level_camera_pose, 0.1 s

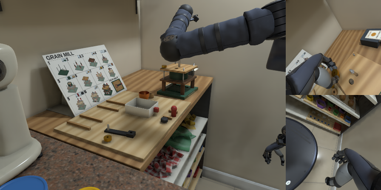R 780 820 1004, 24 93 -28, -60 37 70, 60, tips 15 9 125, 21 84 126, 4 85 125, -12 85 122, -28 87 109. L 146 173 1113, 0 100 -1, 60 -1 -80, 19, tips 15 -29 124, 24 -62 125, 7 -64 125, -11 -43 56, -22 -42 51. Camera 1308, 0 35 94, 100 1 0
R695705501524593472440537570060t500500500i500500500m500500500r500500500l500500500 L536543528500600499560499420019t500500500i500500500m500500500r500500500l500500500

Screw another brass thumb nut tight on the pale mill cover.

R695705501524593472439537570060i500499500m500499500 L542540540500600500568500427004t501484495i499508497m500509497l501501501
